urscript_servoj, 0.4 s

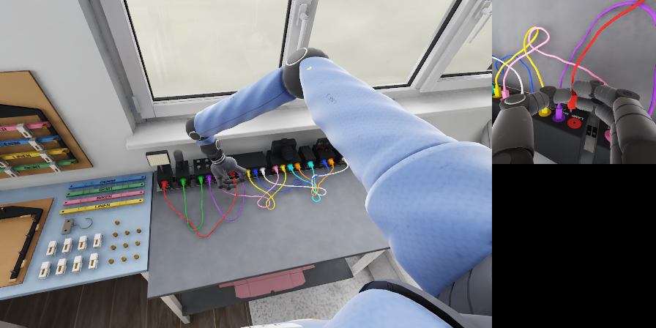R joints 83 12 -126 74 -71 -1 68, 779 -130 66, -9 -36 -93, 6 93 -37, 2, tips 0 -15 158, 15 6 160, -15 13 160. Torso joints 891. Base. Head -16 49. Camera 134 43 959, 63 -21 -75, -28 -96 4
servoj([1.4450, 0.2162, -2.1997, 1.2863, -1.2463, -0.0105, 1.1953])
rq_move(251)
set_thumb([0.000, -0.015, 0.158])
set_index([0.015, 0.006, 0.160])
set_middle([-0.015, 0.013, 0.160])
set_torso([0.891])
set_base([0.000, 0.000, 0.0000])
set_head([-0.2839, 0.8511])

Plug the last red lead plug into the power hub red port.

servoj([1.4276, 0.1989, -2.2064, 1.2268, -1.2321, -0.0077, 1.1571])
rq_move(255)
set_thumb([0.000, 0.002, 0.148])
set_index([0.015, -0.009, 0.151])
set_middle([-0.015, -0.002, 0.152])
